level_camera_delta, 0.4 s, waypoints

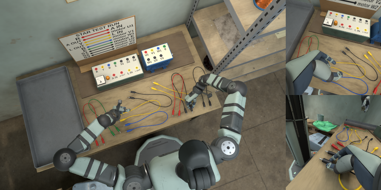R 307 1436 269, 16 79 -59, -96 0 -26, 1, tips 13 29 104, 13 49 106, 6 37 56, -8 34 50. L -97 1256 226, 74 65 18, 66 -65 -38, 17, tips 12 -19 105, 13 -60 105, 6 -37 63, -9 -34 56. Base. Camera 2268, 0 97 24, 100 0 0

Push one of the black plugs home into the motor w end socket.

R517485505500500500499t501517494i503482493m500501497r500501498 L500500500500500500501t500500500i500499500m500499500r500500500 B500500500
